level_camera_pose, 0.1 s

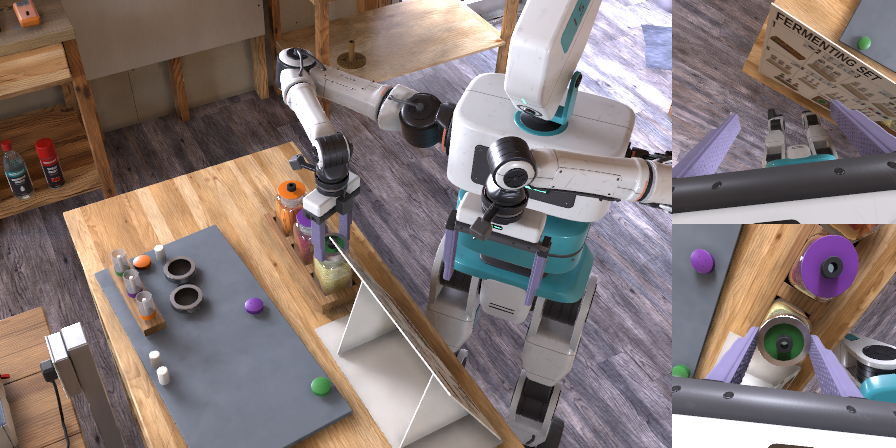R -18 1234 1227, 0 100 0, 65 0 76, 70. L 247 1000 901, 0 100 0, -91 0 41, 128. Base. Camera 1374, -1 69 72, 100 1 0
R495808557500600500565500576070 L562750475500600500409500541128 B500500500

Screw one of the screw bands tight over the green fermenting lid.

R496809557500600500581500559084
